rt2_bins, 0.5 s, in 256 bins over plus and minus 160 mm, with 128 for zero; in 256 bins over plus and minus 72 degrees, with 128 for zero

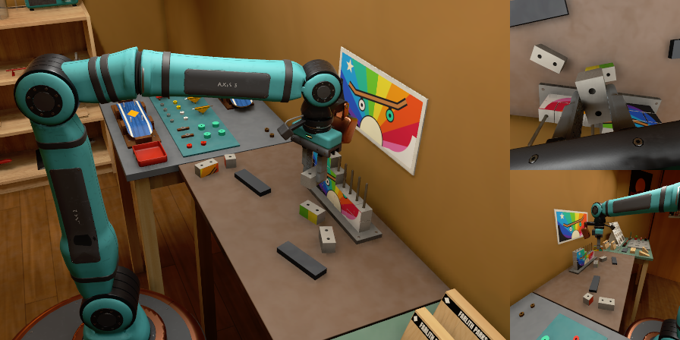R 522 -237 140, 0 0 -100, -20 98 0, 29. Camera -141 -1042 801, 45 72 -53, 85 -53 0

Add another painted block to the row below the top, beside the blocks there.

0 166 119 153 128 128 196 254
